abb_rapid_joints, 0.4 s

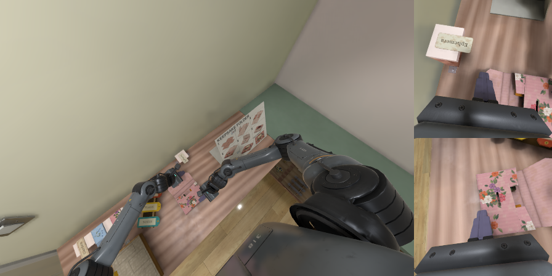R joints 21 40 -79 98 -30 -17 -160, 254 -39 41, 0 60 -80, 100 1 0, 0. L joints 43 20 -83 73 -38 -15 -151, 441 -41 66, 9 -53 -85, -99 -2 -10, 0. Torso joints 691. Base. Camera 207 -41 923, 33 -29 -90, -65 -76 0
T_ROB_R: MoveAbsJ [21.3,40.4,-78.6,98.0,-29.9,-17.5,-160.1], vmax, fine, tool0;
T_ROB_R: g_MoveTo 0.0;
T_ROB_L: MoveAbsJ [43.5,19.7,-83.2,73.3,-38.0,-14.7,-150.6], vmax, fine, tool0;
T_ROB_L: g_MoveTo 0.0;
Set_torso [690.8];
Set_base [0.0,0.0,0.0];

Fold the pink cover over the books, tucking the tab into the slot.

T_ROB_R: MoveAbsJ [21.1,39.9,-78.9,97.1,-29.6,-17.8,-160.4], vmax, fine, tool0;
T_ROB_L: MoveAbsJ [43.6,21.3,-92.3,72.7,-19.1,-16.1,-159.1], vmax, fine, tool0;
Set_torso [688.5];
